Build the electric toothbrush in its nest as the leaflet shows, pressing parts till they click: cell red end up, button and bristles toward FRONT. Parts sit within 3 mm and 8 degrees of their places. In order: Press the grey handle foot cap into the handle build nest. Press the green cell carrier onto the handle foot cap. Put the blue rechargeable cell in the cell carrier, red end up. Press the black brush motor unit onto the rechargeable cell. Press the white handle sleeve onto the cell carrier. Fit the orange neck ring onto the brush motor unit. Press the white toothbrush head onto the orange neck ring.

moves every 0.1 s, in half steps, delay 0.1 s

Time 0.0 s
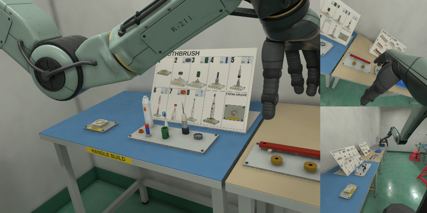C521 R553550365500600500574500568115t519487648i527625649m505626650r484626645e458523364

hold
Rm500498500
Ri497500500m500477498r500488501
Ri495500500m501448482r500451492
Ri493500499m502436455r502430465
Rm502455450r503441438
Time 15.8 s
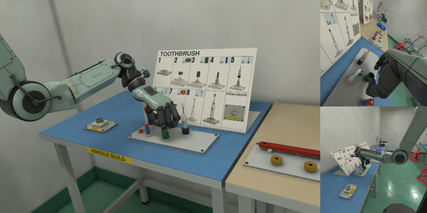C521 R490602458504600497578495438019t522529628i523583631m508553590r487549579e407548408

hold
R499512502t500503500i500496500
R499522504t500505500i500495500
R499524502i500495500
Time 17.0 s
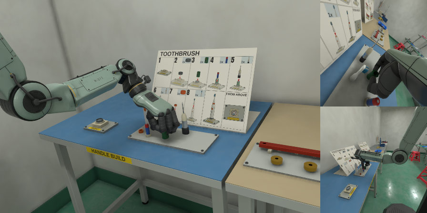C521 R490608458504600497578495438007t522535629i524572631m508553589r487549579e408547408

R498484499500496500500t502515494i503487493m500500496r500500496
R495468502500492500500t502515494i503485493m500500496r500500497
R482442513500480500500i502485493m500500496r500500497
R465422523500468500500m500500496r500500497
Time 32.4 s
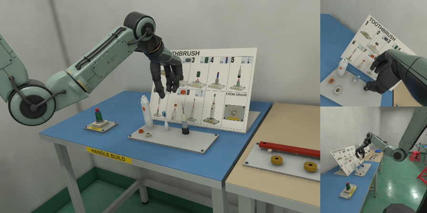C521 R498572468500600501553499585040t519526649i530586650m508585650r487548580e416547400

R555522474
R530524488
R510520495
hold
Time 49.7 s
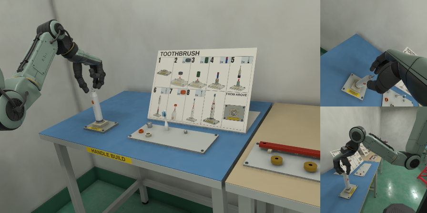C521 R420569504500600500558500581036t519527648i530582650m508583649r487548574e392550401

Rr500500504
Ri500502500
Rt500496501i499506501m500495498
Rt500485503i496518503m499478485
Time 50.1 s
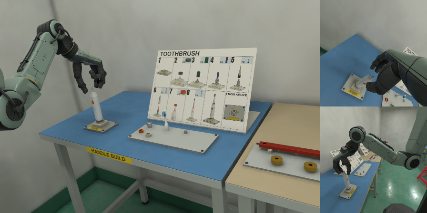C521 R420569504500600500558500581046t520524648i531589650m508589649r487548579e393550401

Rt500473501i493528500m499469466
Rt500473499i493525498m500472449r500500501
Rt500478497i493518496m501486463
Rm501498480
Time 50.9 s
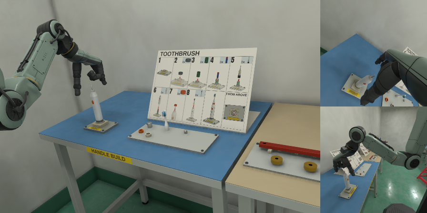C521 R420569504500600500559500581083t519487647i520625648m508553590r487548580e393550401

R503484499t500511501i499488501
R508480495500502500500t500513501i500487501
R523496485500506500500t500511500i500490500
R536512477501510498500t500511500i500490500
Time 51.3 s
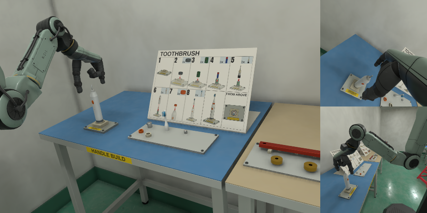C521 R421567504500600500559500581066t520498649i519613650m508552589r487548580e393550402

R540522474501512498500t500510499i500490496
R540524474501514498500t500510495i500489490
R539526476500516500500t501511487i502490485
R538528478500516500500t502511482i502491485
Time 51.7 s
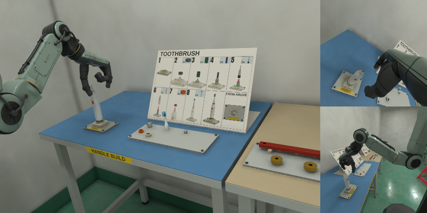C521 R431571498501600501567499574041t520513646i520596642m508552589r487548580e393551398

R536528477501518498500t502508486i502491491
R537528476501518498500t501507492i501491496
R537528476501520498500i500497499
R536528477501520498500t500505499i500496500
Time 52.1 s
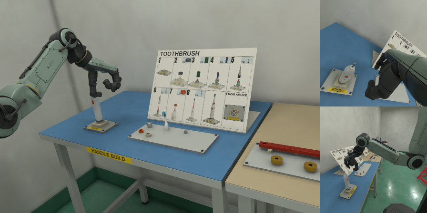C521 R439577493501600501576499564024t522525629i522584630m508552589r487548580e392551394

R536528477501520498500t500503501i500499500
R536528477501520496500t500504499i501491498m500500498r500500498
R536530477501520496500t500501500i500498500m500500501r500501500
R536530477501520498500t500503500m500500501r500500501
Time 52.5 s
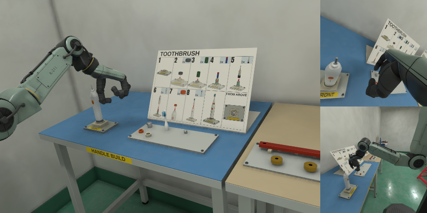C521 R447584488502600502585497552017t522530628i523579629m508552588r487548579e392551391

R536530477501520498500t501506499i501496499m500500499r500500499
R534532479501520498500t500501500i500501500m500501500r500499500
R534532479501520498500m500500501
R534532479499518497500t500498501m500500501r500500501
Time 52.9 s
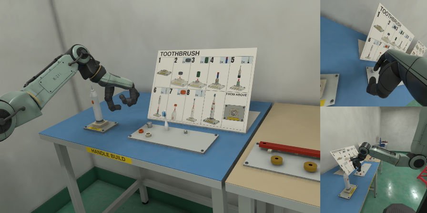C521 R455591483503600502592497538013t522533628i524578630m508553589r487548579e392552390

R534534479499518497500
R531536482501516498500
R528538483501516498500
R528540483501514498500
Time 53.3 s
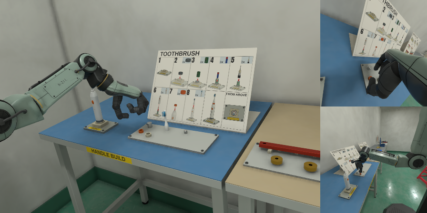C521 R462598479504600502597496526016t522532629i523581630m508553589r487548580e392552390

R525542486501512498500
R518540487501510498500
R509534493500508500500
R503524497
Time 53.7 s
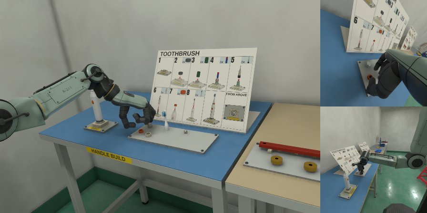C521 R467606476505600502598495518016t522532629i523581630m508553589r487548580e392552390

R500512500499502497500
R500502500
R500500500500500500500
hold
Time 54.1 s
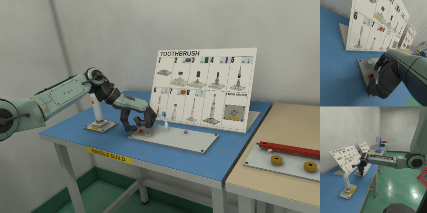C521 R467610476505600501599495516016t522532629i523581630m508553589r487548580e393551391

hold
R498506499t500501500
R499514497t500505500i500496501
R499518497
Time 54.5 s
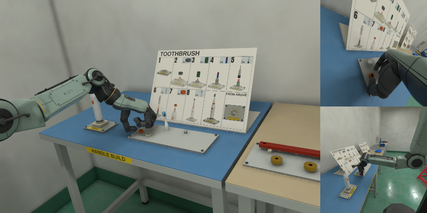C521 R467611475505600501599495516015t522532629i523581630m508553589r487548580e393551391

R500514500i501495500
Rt500502500i501494500
R500502500i501494500
Rt500501500i501495500
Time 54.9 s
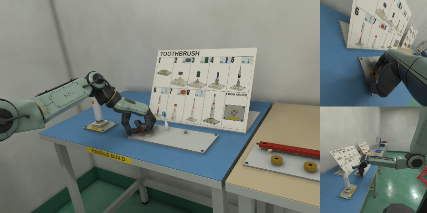C521 R467613475505600501599495516007t522537629i524574631m508552589r487548580e393551391

Rt500502500i500497500
Rt500500499i500498499r500500499
Rt500502498i500497497m500500497r500501497
R500500500t500504498i501495497m500500496r500500496
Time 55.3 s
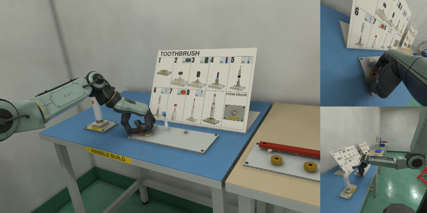C521 R467613475505600501599495516005t522537628i524571631m508552589r487548579e393551391

R497486501m500500496r500500496
R494468504500498500500t501505498i501495498m500500496r500500497
R478444513500492500500t501506498m500500496r500500497
R461424524500488500500i501494498m500500496r500500497
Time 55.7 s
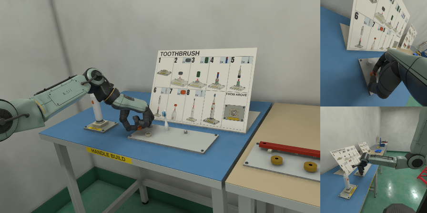C521 R466608476505600501598495517004t522538628i525570630m508553584r487549575e392552390

R447414533500484500500m500500496r500501497
R435412542500480500500m500500496r500501497
R426414547499476502500
R424418548499476502500m500501497r500501497
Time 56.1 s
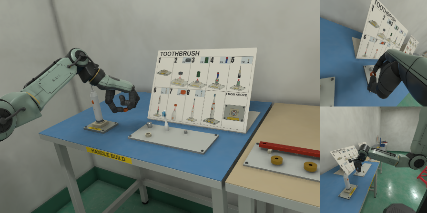C521 R455592482506600502596494528004t523538628i525570631m508553579r487550571e392552390

R421422549499476502500
R421424551499476502500
R421428549499478502500r500501499
R424436548499482502500
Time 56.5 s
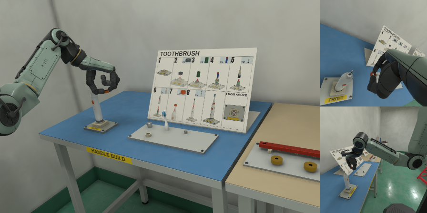C521 R436573494505600503588494546005t523538628i525570631m508554576r487551568e392551396

R432452543499486502500
R446470535499490502500
R468494522
R486512508
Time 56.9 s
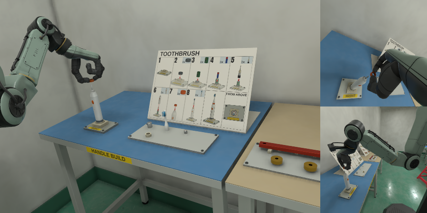C521 R423564502505600503584494554005t523538628i525570631m508554576r486551568e391550405

hold
hold
R500500500
hold
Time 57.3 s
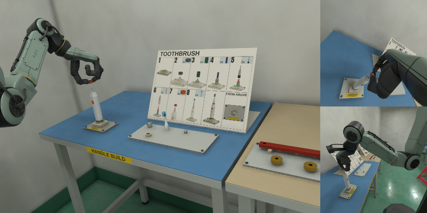C521 R422566503504600503584495554005t523538628i525570631m508554576r486551568e391550405

R500500500500498500500
hold
hold
hold
R502504501496502499500
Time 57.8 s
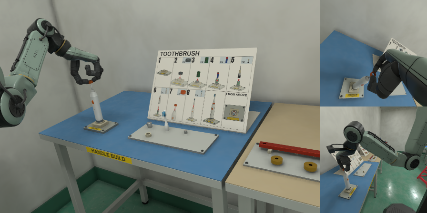C521 R422566503504600503583495555005t523538628i525570631m508554576r486551568e391550405

R504508501494502498500
R502508501496500499500
R500504500
R500508500
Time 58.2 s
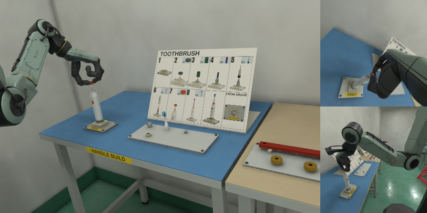C521 R422567503505600500584496555005t523538628i525570631m508554576r486551568e391550406

R500516500
R500528500
R500534500
R501530498
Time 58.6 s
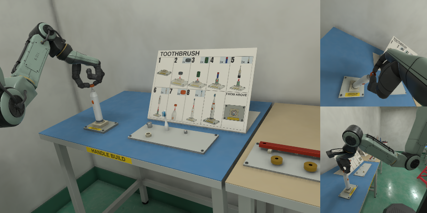C521 R422571503505600500584496555005t523538628i525570631m508554576r486551568e391550404

R500522500
R500512500
hold
hold
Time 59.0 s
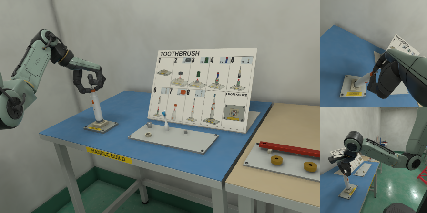C521 R422575503505600500584495555005t523538628i525570631m508554576r486551568e391550402

hold
R500502500t500503499i500497499
R502498501t500500501i500500501
R505486498t500499500i500501500
R515474495500498500500
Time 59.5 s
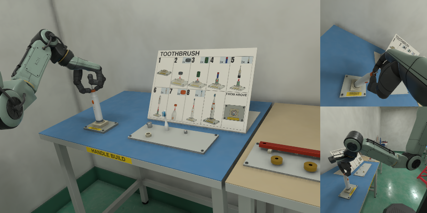C521 R422575503505600500584495555006t522537629i524571631m508554576r486551568e391550402

R545476483500494500500t500499499i500501499
R576486469499490502500t500498500i500502500
R597498460499488502500t500495500i499507500m500499504r500499504
R604508456499486502500t500493501i499510500m500500507r500499506
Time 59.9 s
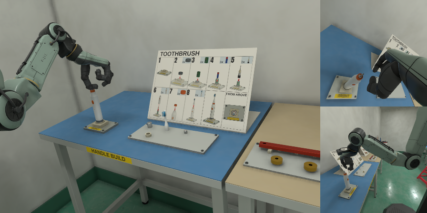C521 R434571498504600500580496559009t522535628i524572631m508554576r487551568e392550401

R604514456499482502500t500491501i498512500m500500507r500499506
R601516459502482501500m500500507r500499506
R601520459502482501500t500498500m500499506r500499506
R602522457500482500500m500499505r500499505
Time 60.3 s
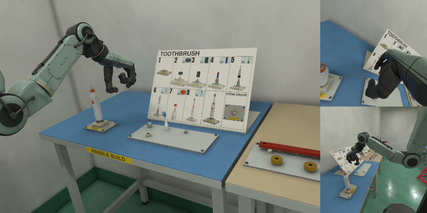C521 R457574489502600501572498569024t522526629i522585631m508553586r487549576e396551397

R604524458500482500500
R608532458499480502500
R606540457499482502500
R591546464500486500500
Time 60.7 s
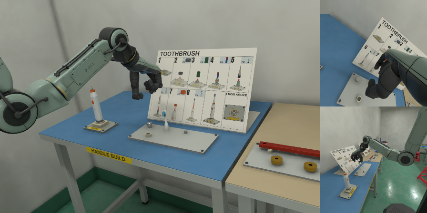C521 R480580480500600500561500580023t522527629i522586631m508552589r487549580e403550398

R566550472501492498500
R536542484499496497500
R513530494499498497500
R500516500
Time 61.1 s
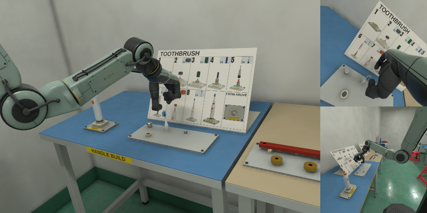C521 R493590474500600500555500583023t522527629i522586631m508552589r487549580e410549399

hold
hold
R500500500500500500500
R500500500
hold
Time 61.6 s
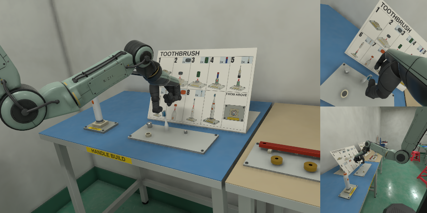C521 R492591474500600500555500583023t522527629i522586631m508552589r487549580e410549399

hold
R500518500500498500500t500504500i501496500
R500538500500496500500t500505500i501495500
R500556500500494500500i501495500
R500564500500494500500t500503500i500495500
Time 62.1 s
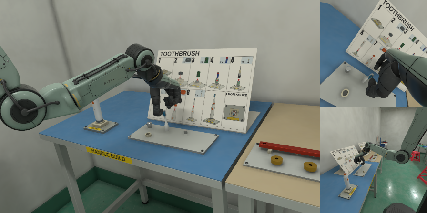C521 R492594474500600500554500584020t522529629i523584631m508552589r487549580e410549398

R500554500i500495500
R500536500t500502500i501495500
R498518499t500503500i501495500
Rt500503500i501495500
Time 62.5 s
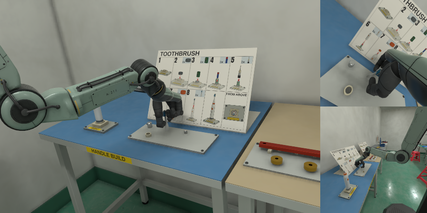C521 R493607474500600500552500586012t522533629i524576631m508552589r487549580e410549398

Rt500504500i500495500
Rt500504500i500495500
Ri500495500
Rt500503500i501495500
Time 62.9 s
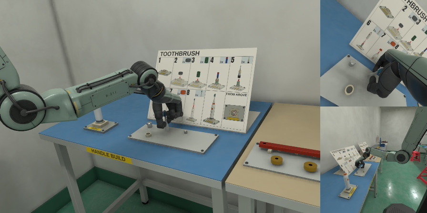C521 R492608474500600500552500586006t523537629i524571631m508552589r487549580e409549398

Rt500503500i501495500
Rt500504500i501495500
Rt500501499i500498499
Rt500504497i500495496m500500498r500500498
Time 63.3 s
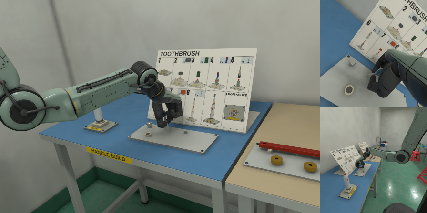C521 R492607474500600500552500586000t523540630i525566632m508552589r487549580e409549398

R501498498t500507496i501492495m500500496r500500496
R501486498t501509496i502491495
R498468499t501509496i502490495m500500496r500500496
R485442505t501508497i502491496m500500496r500500497
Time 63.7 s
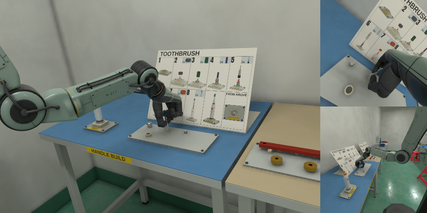C521 R493606474500600500552500586000t522541629i525566631m508552586r487549576e409549398

R470422512t501505498i501494497m500500496r500500497
R444412524m500500496r500501497
R421414534t501506498i501494496m500500496r500501497
R403420540499502502500i501493495m500500496r500501497
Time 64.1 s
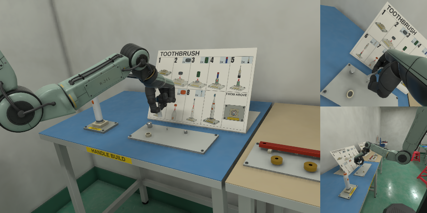C521 R486591477501600500552499585000t522540629i525565632m508552581r487549572e406549398

R396426542t501508497i502492495m500501497r500501497
R394434543t501509496i502491495m500501498
R392440547t501510495i502491494m500501498r500501498
R388444547499500502500m500501499
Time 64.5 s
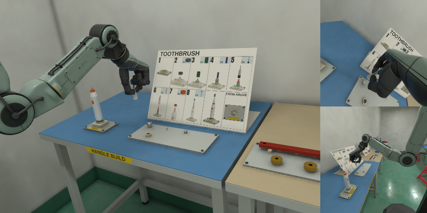C521 R467576485501600500553499585000t522540629i525565631m508553577r487550569e400550397

R386446546
R386448546
R390454546501502503500
R403466542
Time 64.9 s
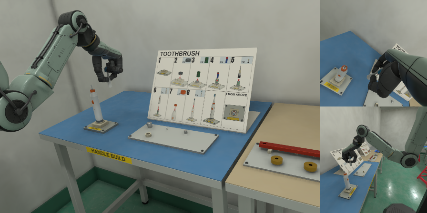C521 R440563496501600500553499585000t522541629i525565631m508554576r487551567e397550401

R419482533
R449500521
R477514510
hold
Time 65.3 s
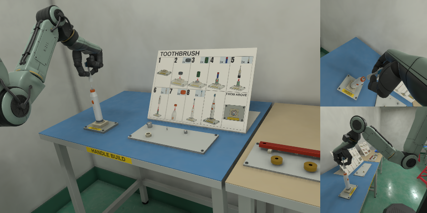C521 R423559503501600500554499584000t522541629i525565631m508554576r487551567e394550405

R500504500
hold
hold
hold
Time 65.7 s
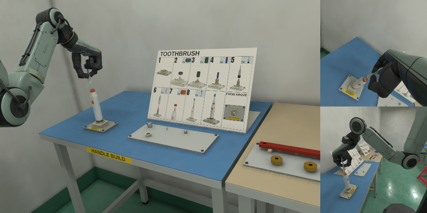C521 R422560503500600500554500584000t522541629i525565631m508554576r487551567e394550405

R500504500500506496500
R502506501500512494500
R500504500501508496500
R500502500501502498500
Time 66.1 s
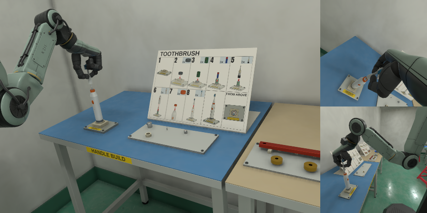C521 R422561503502600500558498582000t522541629i525565631m508554576r487551567e393550404

R500502500
R500504500
R500510500
R500518500
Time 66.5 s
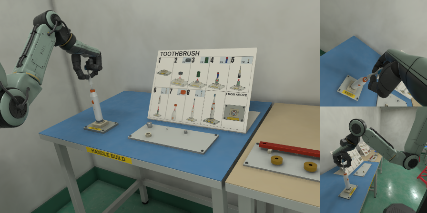C521 R422561503503600501559498581000t522541629i525565631m508554576r487551567e393550404

R500526500
R500532500
R501534498t502509496
R501530498
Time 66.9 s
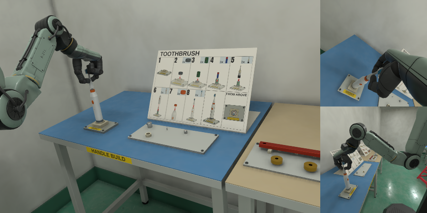C521 R422565503503600501558497581000t522541629i525565631m508554576r487551567e393550402

R500526500
hold
R499510497
R501504498
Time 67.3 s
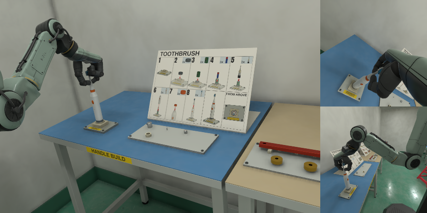C521 R422567504503600502559497581001t522540628i526566630m508554576r487551567e392550401

R500502500
hold
hold
R500502500t501508497i501493496
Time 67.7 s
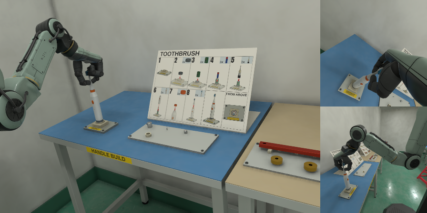C521 R422567504503600501558497581000t522540628i526565630m508554576r487551567e392550401

R500500500t500503499i500497499
Rt500499500i500501500
R500498500
R500486500t500498500
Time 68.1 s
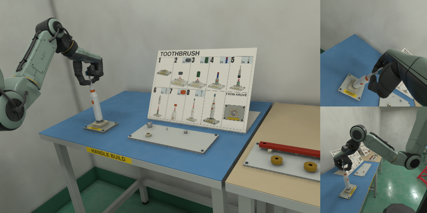C521 R422567503503600501558498581001t522540628i525566631m508554576r487551567e392550401

R500470500i500501500
R500452500t500497500i499505500m500499503r500499503
R501438498t500494501i498510500m500498508r500499506
R504430491t500491502i498512500m500498509r500499506
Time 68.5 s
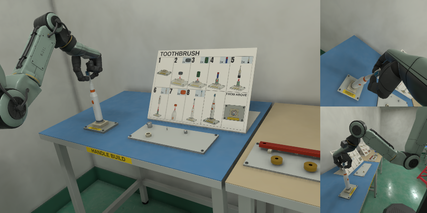C521 R422563503503600501558497581003t522538628i525567631m508554576r487551568e393550404

R509432476t500489501i498512500m500499508r500499507
R522452442499500502500t500489501i499511500m500501506r500499506
R532474411499500504500t498490504i498511500m500501504r500499505
R533490403499500504500t497491510i498511506
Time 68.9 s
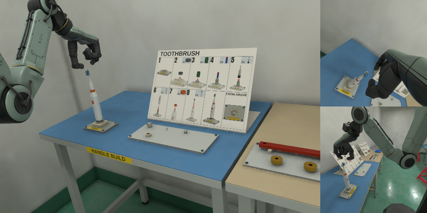C521 R424548497503600501558497581023t522525630i523583631m508552587r487549577e395549407

R528498414497500503500t497490515i497510512
R520500441t499493513i498510516
R513502466497502501500t502490508i499505512
R506502485t502491503i500508506
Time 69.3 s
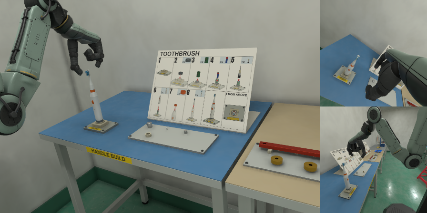C521 R430546479501600501558499581044t519513645i519598644m508553589r487549579e394551396

Rt502488501i500510502
Rt502493501
Rt501497500
Rt498501500
